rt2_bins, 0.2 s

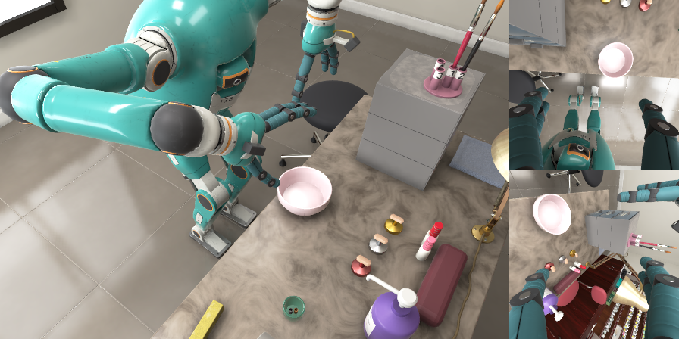R 510 -294 321, 33 76 -57, 2 59 81, 126, tips 0 -75 146, 12 74 147, -12 74 147. L 434 -71 301, 0 0 -100, 0 -100 0, 126, tips 0 75 145, 12 -74 147, -12 -74 147. Camera 753 -718 804, -40 53 -75, 80 59 -1

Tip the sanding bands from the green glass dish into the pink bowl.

0 147 134 136 185 130 99 0 128 128 128 128 128 128 128 128 128 128 128 128 128 128 128 0 128 128 128 128 128 128 128 128 128
